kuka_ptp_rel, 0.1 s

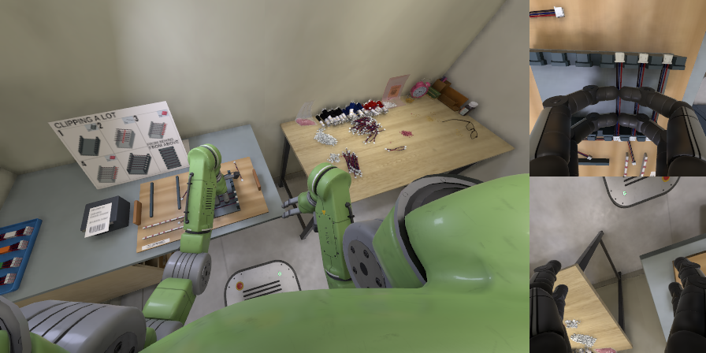R joints 5 -64 70 117 110 158 32, 282 -219 112, 9 -3 -100, 29 96 0, 126, tips 18 -79 144, 18 78 144, -18 78 144, -18 -78 144. L joints -19 -10 49 77 111 158 133, 455 72 46, 0 0 -100, -100 -6 0, 0, tips 18 8 131, 18 -7 131, -18 -7 130, -18 8 130. Torso joints 682. Base. Camera 98 -18 714, 51 -14 -85, -25 -97 0

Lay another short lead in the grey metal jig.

L: SET_thumb({thumb_x 0.0, thumb_y 2.9, thumb_z 0.6})
L: SET_index({index_x 0.0, index_y -2.0, index_z 1.0})
L: SET_middle({middle_x 0.0, middle_y -3.0, middle_z 1.0})
L: SET_ring({ring_x 0.0, ring_y 3.0, ring_z 1.0})
